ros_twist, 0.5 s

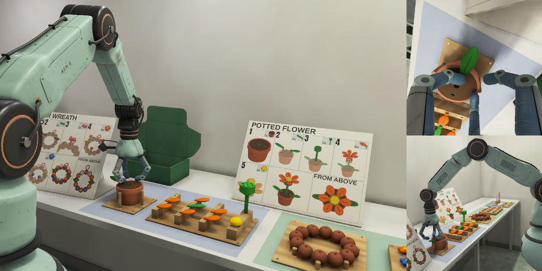R 534 180 63, -2 0 -100, 100 -8 -2, 36, tips 0 -26 133, 23 13 133, -22 13 132. Base. Camera -310 -501 457, 88 42 -21, 44 -90 3

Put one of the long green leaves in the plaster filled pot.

twist: {linear: {x: 0.000, y: 0.000, z: 0.016}, angular: {x: 0.00, y: 0.00, z: 0.00}}
gripper: {position: 0.036}
thumb: {thumb_x: 0.000, thumb_y: 0.000, thumb_z: 0.000}
index: {index_x: 0.000, index_y: 0.000, index_z: 0.000}
middle: {middle_x: 0.000, middle_y: 0.000, middle_z: 0.000}
cmd_vel: {linear: {x: 0.000, y: 0.000}, angular: {z: 0.000}}
